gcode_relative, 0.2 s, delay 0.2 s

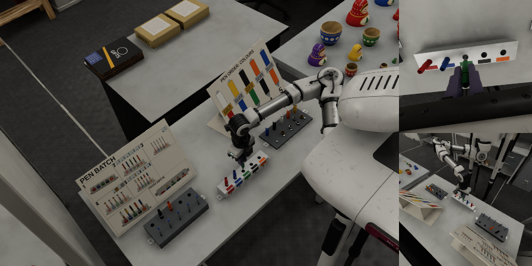R 593 55 126, 0 0 -100, 8 -100 0, 13. Base. Camera -41 640 1362, 54 -35 -77, -66 -74 -13

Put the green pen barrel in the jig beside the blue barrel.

G91 G1 X0.1 Y0.4 Z-17.6 A0.0 B0.0 C0.0 S0.0
